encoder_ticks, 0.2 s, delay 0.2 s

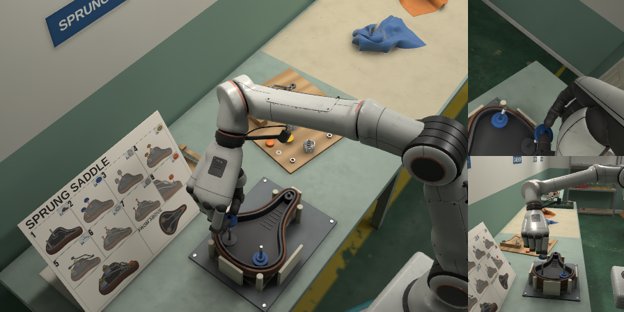R joints -14 18 88 6 100 -128, 516 248 156, -8 -4 -100, -28 96 -1, 5, tips 25 47 155, 26 84 157, 9 63 89, -14 61 80, -31 59 72. Torso joints 371. Base. Camera 9 748 1256, 44 -45 -77, -72 -70 -1
1888,2249,3045,2114,3185,587,5,25,47,155,26,84,157,9,63,89,-14,61,80,-31,59,72,371,0,0,2048

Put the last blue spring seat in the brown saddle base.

1890,2249,3065,2134,3160,585,0,25,52,153,26,79,155,9,64,89,-15,61,80,-30,59,73,371,0,0,2048
